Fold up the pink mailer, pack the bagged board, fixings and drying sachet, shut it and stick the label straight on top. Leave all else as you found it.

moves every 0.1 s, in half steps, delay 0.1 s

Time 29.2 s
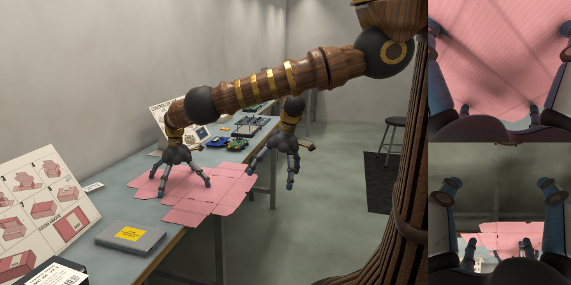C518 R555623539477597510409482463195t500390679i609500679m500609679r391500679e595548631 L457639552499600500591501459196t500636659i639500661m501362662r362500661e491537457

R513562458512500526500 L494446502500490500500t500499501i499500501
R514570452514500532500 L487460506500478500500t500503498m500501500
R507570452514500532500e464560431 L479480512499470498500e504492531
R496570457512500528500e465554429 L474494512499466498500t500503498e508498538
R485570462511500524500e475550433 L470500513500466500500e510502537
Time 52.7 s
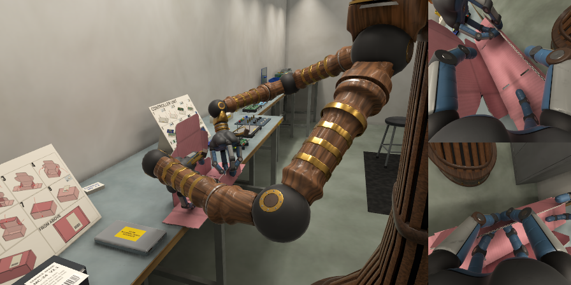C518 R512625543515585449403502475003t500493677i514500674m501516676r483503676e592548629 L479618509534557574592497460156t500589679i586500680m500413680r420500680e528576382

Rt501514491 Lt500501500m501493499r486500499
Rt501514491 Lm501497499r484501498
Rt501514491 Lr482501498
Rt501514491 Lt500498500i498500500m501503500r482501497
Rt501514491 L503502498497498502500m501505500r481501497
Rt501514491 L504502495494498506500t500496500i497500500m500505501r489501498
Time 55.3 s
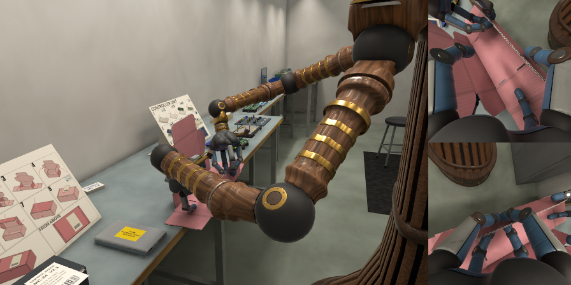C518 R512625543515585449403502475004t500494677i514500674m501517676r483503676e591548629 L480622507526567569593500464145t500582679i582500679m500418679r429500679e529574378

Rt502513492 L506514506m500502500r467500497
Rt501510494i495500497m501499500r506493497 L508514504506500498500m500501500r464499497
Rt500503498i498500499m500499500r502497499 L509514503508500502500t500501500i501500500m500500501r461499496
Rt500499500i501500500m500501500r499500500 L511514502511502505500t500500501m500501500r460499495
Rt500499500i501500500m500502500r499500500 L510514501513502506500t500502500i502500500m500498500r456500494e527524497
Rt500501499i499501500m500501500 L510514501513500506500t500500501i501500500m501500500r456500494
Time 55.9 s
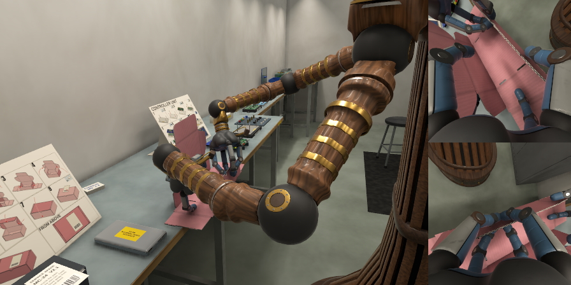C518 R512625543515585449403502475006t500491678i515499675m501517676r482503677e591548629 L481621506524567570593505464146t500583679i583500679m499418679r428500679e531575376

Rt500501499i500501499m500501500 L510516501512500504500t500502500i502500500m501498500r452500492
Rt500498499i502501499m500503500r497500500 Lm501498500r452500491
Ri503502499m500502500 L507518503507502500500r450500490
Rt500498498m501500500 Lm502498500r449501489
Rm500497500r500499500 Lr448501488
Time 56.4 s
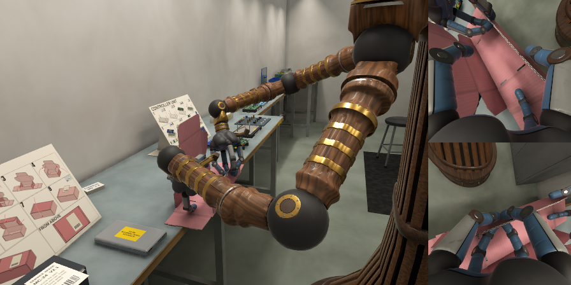C518 R512625543515585449403502475012t500488678i518499675m501519676r479504676e591548629 L482621506521565573593510464150t500585679i584500679m499415679r427499679e534576375

Rt500500499i501503500m500496500r502500500 Lr447501487
Rm500496500r504500500 Lm502499499r446501486
Rt500502500r505500500 Lr445501485
Lr444502485
Ri499503500 Lm502500500r444502485
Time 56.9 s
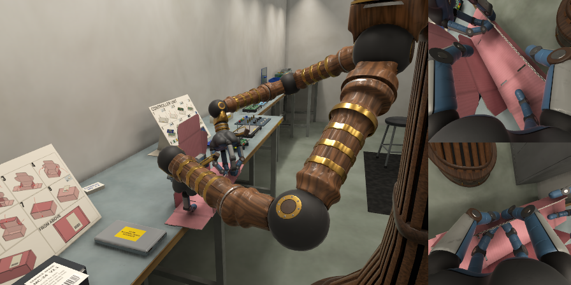C518 R512625543515585449403502475008t500488677i520499675m501515676r483503677e591548629 L482620506521565573593509465151t500585679i585500679m499414679r425499678e534576375

Ri498503499 Lr444502485
Rt500502499i498504499
hold
Rr501500499 Lm503501500r444503485
Ri498503499
hold
Ri497503499
Rt500502500 L503522501r444503485
Lm502501500
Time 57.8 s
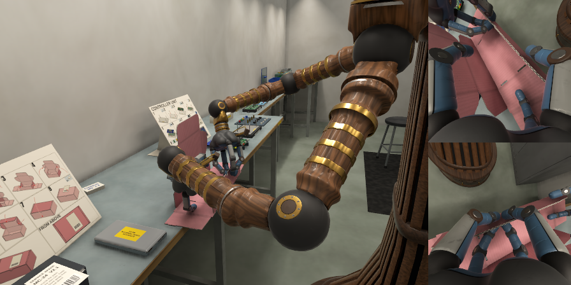C518 R512625543515585449403502475006t500489678i518500675m501515676r484504676e591548629 L482620506521565573593509465151t500585679i585500679m500414679r425499678e534577375

hold
Rt500502499i497503498
Rr501499499 Lr444504485
hold
R500496500t500501499m500501500 Lm502501501
R500478500t500491500i504503501m499506501r496497501
R500460500t500489500i504502502m499505502r497496502
R498452501t500485501i511502503m499508502r492495502 Lm502501500
R501454502t500493501i510502503m500505502r493496502
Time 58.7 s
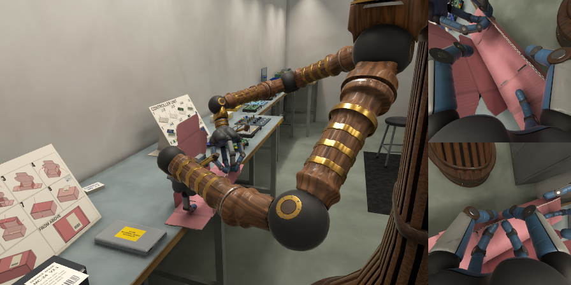C518 R512618543515585449403502475022t500479677i524501677m500520678r480500678e591545630 L481620506521565573593510465151t500585679i585500679m500415679r425500678e534577375

R502458506501502502500t500493501i513501502m500507501r492499501e503476512
R502462511502506503500t500496501i507498501m500506501r494501501e508474516
R505468518502508503500t500495500m500507500r495502500
R506474527503512505500t500496500i501498500r496501500 Lt500498500
R507476536504516507500t500496500m500505500r496500500
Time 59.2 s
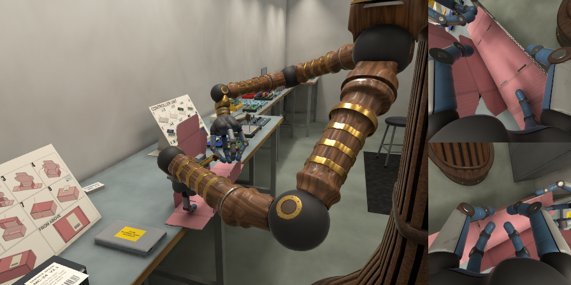C518 R513608547509586450402499482039t500470678i534500679m500529678r471500679e596540635 L482620506521565573593510465152t500587679i585500679m500415679r425500678e534576375

R509478542506518508500t500496500i501500500m500505500r496500500 Lt500497500m502501499r444504485
R509480542508518509500t500496500i501500500m500505500r495500500e543480529
R509482542508518509500t500496500i501500500m500504500r496500500e542478527
R507482543506518508500t500496500i502500500m500504500r495500500e544480526 Lt500497500
R507482543506518508500t500496500i503500500m500504500r496500500e544486523
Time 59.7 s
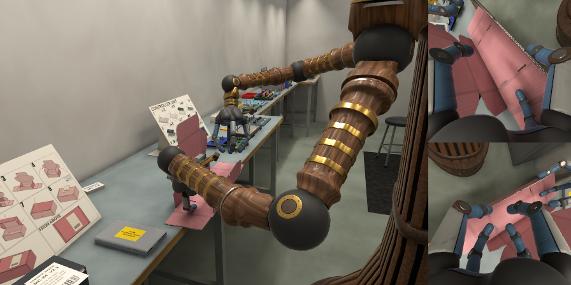C518 R514603559493589456400491499051t500464678i536500679m500535678r465500679e608534644 L482620506521565573593510465152t500586679i585500679m500415678r425500678e534576375

R509482542508518509500t500496500i504500500m500504500r495500500 Lt500496500
R508484538507516507500r497500500
R504490521503510505500
Lm502501501r444505485
hold
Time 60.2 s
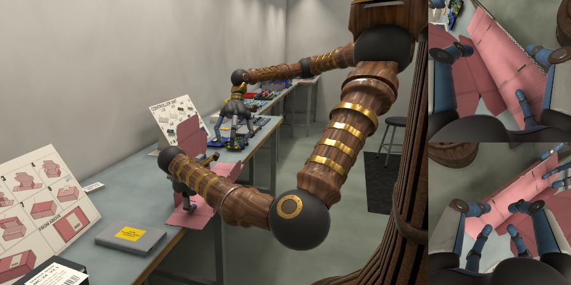C518 R515600567483591461402485510059t500460678i539500679m500539679r460500679e617532647 L482620506521565573593510465152t500586679i585500679m500415678r425499678e534577375

hold
R500500500 Lt500496500
hold
R498502501
R497502499
Lt500497500
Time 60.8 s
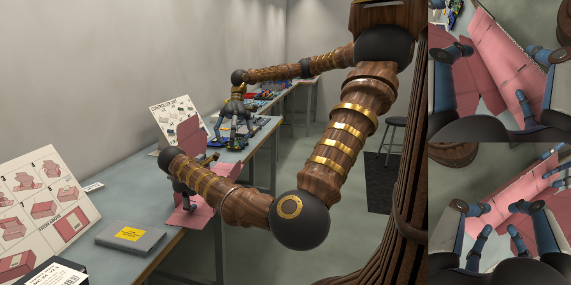C518 R515600567483591461402486510059t500460678i539500679m500539679r460500679e617532647 L482620506521565573593510465151t500585679i585500679m500415679r425500678e534577375

Lr444505485
hold
Lt500498501m502501500
Rt500499500i501500500m500501500r499500500
Rt500494500i506500500m500507500r494500500
Rt500488500i512500500m500512500r488500500 Lt500498500
Rt500484500i516500500m500517500r484500500
Rt500483500i518500500m500518500r482500500 Lm502501499
Rt500482500i519500500m500519500r481500500 Lt500499500
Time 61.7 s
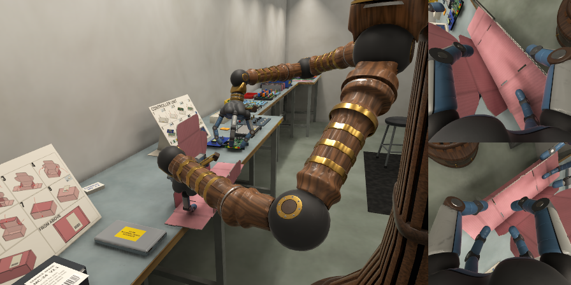C518 R515600567483591461402486510086t500447679i552500679m500552679r448500679e616532647 L482620506521565573593510465152t500586679i585500679m500415679r425500678e534577375

Rt500482500i519500500m500519500r481500500
Rt500482500i519500500m500519500r481500500
Rt500482500i519500500m500519500r481500500
Rt500482500i519500500m500519500r481500500 Lr444506485
Rt500482500i519500500m500519500r481500500 Lm502500501
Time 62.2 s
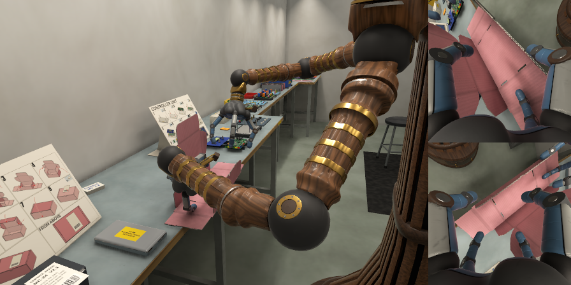C518 R515600567483591461402486510143t500418679i580500679m500580679r420500679e616532647 L482620506521565573593510465152t500587679i585500679m500415678r425500678e534576375

Rt500484501i519500500m500518500r481500500
Rt500482500i519500500m500518500r482500500
Rt500488501i515500500m500515500r485500500
Rt500492500
Rt500495500i503500500r497500500 Lt500498501
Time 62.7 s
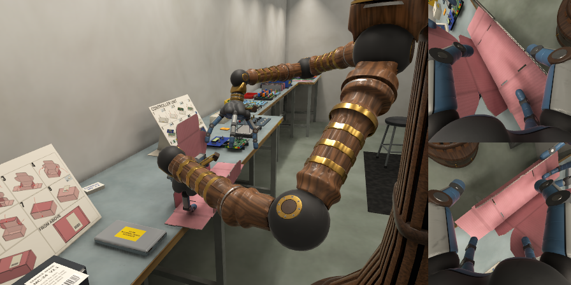C518 R515600567483591461402486510195t500392679i609500679m500609679r391500679e616532647 L481620506521565573593510465153t500587679i585500679m500414679r425500678e534577375

Rt500498499 Lm501501500
R498502504499502498500t500502500i497500500m500497500r503500500 Lr444505485
R493512522493508497500t500503500
R486522540488514493500t500503500i497500500m500497500r503500500
R485526550487518492500i498500501m500498501
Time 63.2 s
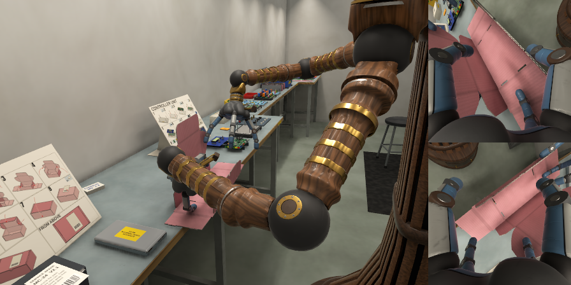C518 R514602571483590459402488514195t500392679i607500679m500607679r393500679e619536647 L482620506521564573593510464153t500587679i585500679m500414679r425500678e534577375

R484526549487518492500t500505501i493500502m499493502r507500502e511518498 Lt500497500m502502500
R484524544487518492500t500510503i485500504m499487504r514500504
R485524536488516493500t500508502i488500503m499490502r512500503
R489526519492512496500t500510502i486500503m500487502r515500503
R489524505496508498500t500504500i495500500m500495500r506500500 Lt500497500m502503500
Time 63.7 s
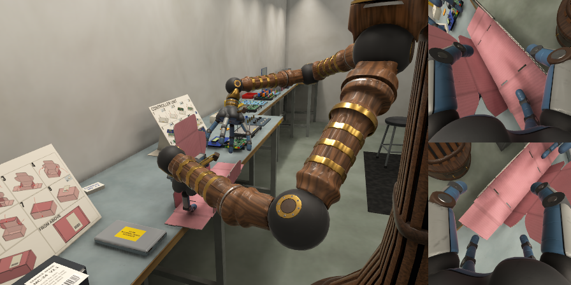C518 R510609582483585451405498531172t500402682i594500683m500594683r406500683e621542646 L482620506521565573593510464153t500587679i585500679m500414679r425500678e534576375

R490524492499504498500t500496497i508500496m500509496r492500496
R493524486t500497497i510500496m500509496r491500496 Lm503503500
R493524483t500500497i507500496m500507496r494500496
R493522478500500500500t500505499i501500498m500500498r500500498
R493522478i498500499m500498499r503500499
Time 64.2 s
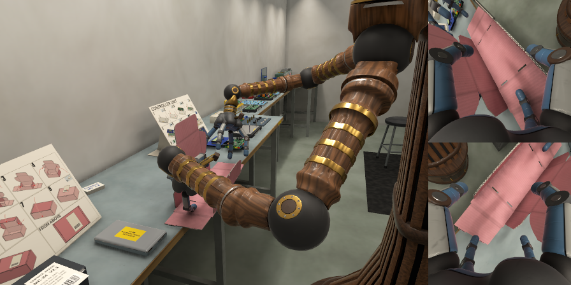C518 R507616580482585450406500533174t500404679i598500680m500598679r403500679e619546644 L482620506521565573593510464152t500587679i585500679m500415679r425500678e534576375

R493524478t500505500i496500500m500496500r505500500e486506493 Lt500497499
R494524480i495500500m500495500r505500500e485508491
R495520482t500502500i495500500m500495500e489512491
R497512488t500498500i498500500m500498500r503500500 Lt500497500
Rt500503501i493500501m500492501r509500501 Lt500497501
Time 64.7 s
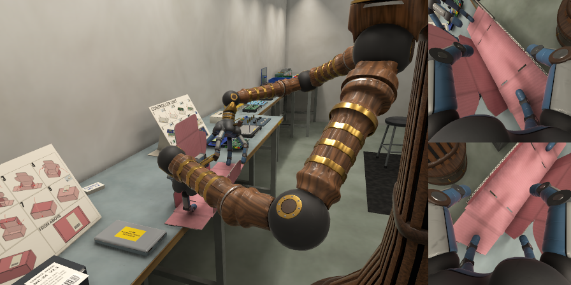C518 R505622574483585450406500533163t500409679i592500679m500592679r409500679e616548642 L482620506521565573593510465152t500587678i585500679m500415679r425500678e534576375

Rt500509501i485500501m500485501r516500501
Rt500514501i479500501m500479501r520500501 Lr444504485
Rt500497499i504500499m500505499r493500499
Rt500492499m500513499
Rt500489499m500517498r485500499
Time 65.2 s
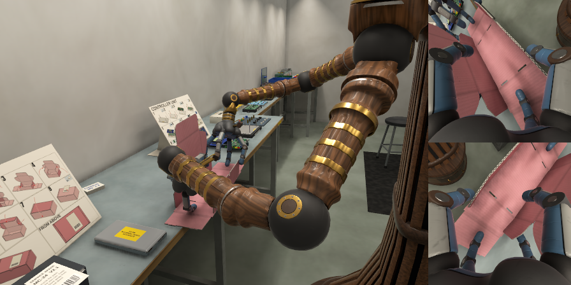C518 R505622574483585450406500533147t500414679i581500680m500581680r420500680e616548642 L482620506521565573593510465151t500586679i585500679m500415679r425500678e534576375

Rt500499499i503500499m500504499r496500499 Lm502501500
Rt500503500m500498500
R500500500498500501500t500506500i496500500m500495500r503500500
R500502500498500504500t500506501m500497501
Rt500509501i493500501m500493501r508500501
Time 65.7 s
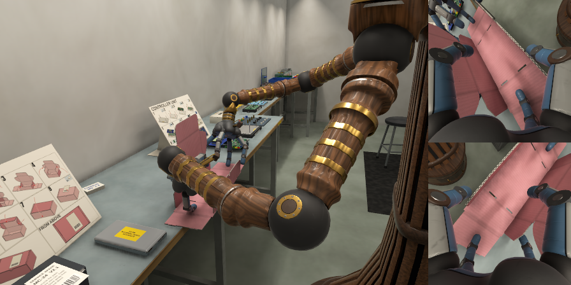C518 R505622574482584449406499533156t500413679i587500679m500589679r412500679e617549641 L482620506521565573593510465151t500586679i585500679m500415679r425500678e534576375

R502502499498500501500t500510500i489500501m500489501r512500501
R500502500498500501500t500509500i489500501m500488501r512500501 Lt500498501
R501500502499500503500t500508500i490500500m500491500r510500500
R501500502498500504500t500508500i492500500m500492500r508500500
Rt500509499i492500499m500492499r507500499 Lm502500500
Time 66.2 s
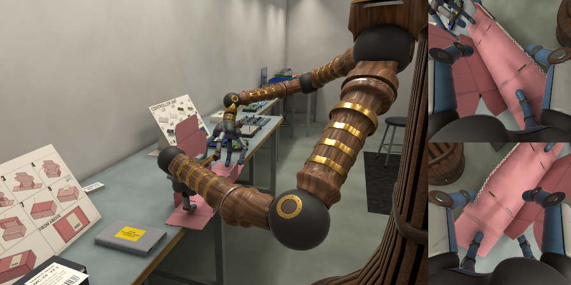C518 R506622575480583448406498533134t500424679i574500680m500577680r426500679e619551641 L482620506521565573593510464151t500586680i585500679m500415679r425500678e534576375

R500502500t500509499i492500499m500491499r507500499 Lt500499500
R500502500499500503500t500509499i493500499m500491499r507500499
R500500500498500504500t500505500i497500500m500495500r503500500
R502500499t500498500i503500500m500501500r498500500
R502502499499500503500t500499501i501500501m500500501r499500501 Lt500500499
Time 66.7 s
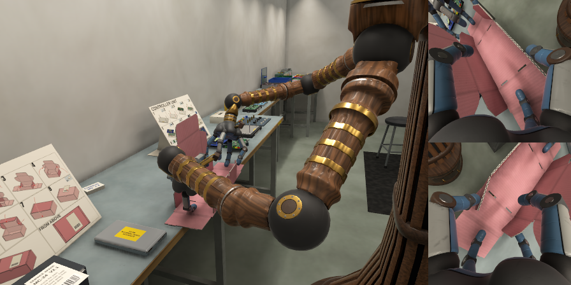C518 R505623575478582447406496533119t500432678i565500679m500571679r435500679e620552641 L482620506521565573593510465151t500586680i585500679m500415679r425500678e534576375

R502502499499500503500t500498500i502500500m500501500r498500500
R501502497498500504500t500503500i497500500m500497500r503500500
Rt500506499i492500499m500491499r508500499 Lm501500501
R499500498499500503500t500510499i487500498m500486498r513500498
R499502498499500503500t500509499i488500498m500486498r512500498
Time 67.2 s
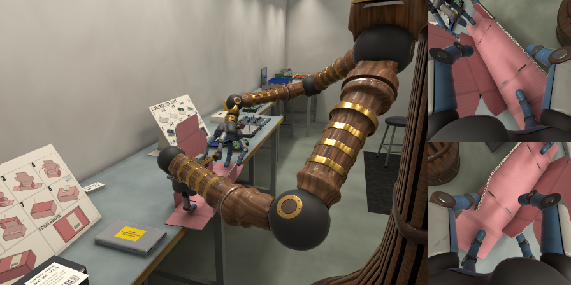C518 R506623575476581446406494533119t500432678i563500678m500570679r438500678e622554641 L482620506521565573593510465152t500587679i585500679m500415679r425500678e534576375

R502502499498500504500t500511499i489500498m500487498r511500498
R502500499498500504500t500510499i491500499m500489499r509500499
R502500499499500503500t500510499i492500499m500490499r508500499 Lm501500499
R501502497499500503500i495500500m500491499r505500500 Lt500499501
R501502497498500504500t500506499i496500500r504500500 Lm502499499
